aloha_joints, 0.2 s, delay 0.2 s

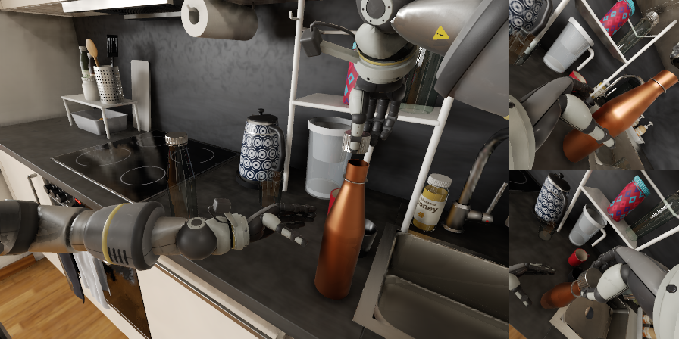R joints 104 27 -68 105 -113 97 -117, 562 -17 310, 0 0 -100, 99 16 0, 30, tips 13 17 105, 19 60 106, 3 58 106, -11 51 102, -23 52 92. L joints 43 51 -62 118 141 20 2, 549 38 136, 24 -97 0, -97 -24 0, 81, tips 12 11 103, 18 -89 104, 3 -89 106, -11 -90 102, -23 -85 87. Torso joints 265. Camera 163 -94 433, 76 50 -43, 56 -83 3
[0.750, 0.890, -1.082, 2.067, 2.465, 0.347, 0.039, 1.00, 0.012, 0.011, 0.103, 0.018, -0.089, 0.104, 0.003, -0.089, 0.106, -0.011, -0.090, 0.102, -0.023, -0.085, 0.087, 1.808, 0.468, -1.193, 1.841, -1.981, 1.701, -2.034, 0.37, 0.013, 0.017, 0.105, 0.019, 0.060, 0.106, 0.003, 0.058, 0.106, -0.011, 0.051, 0.102, -0.023, 0.052, 0.092, 0.265]

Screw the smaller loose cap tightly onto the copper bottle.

[0.751, 0.885, -1.085, 2.067, 2.466, 0.361, 0.032, 1.00, 0.012, 0.011, 0.103, 0.018, -0.088, 0.104, 0.003, -0.090, 0.106, -0.011, -0.090, 0.102, -0.024, -0.088, 0.086, 1.791, 0.494, -1.198, 1.858, -1.989, 1.687, -2.042, 0.18, 0.015, 0.042, 0.097, 0.017, 0.043, 0.101, 0.004, 0.050, 0.104, -0.010, 0.051, 0.102, -0.023, 0.052, 0.092, 0.265]
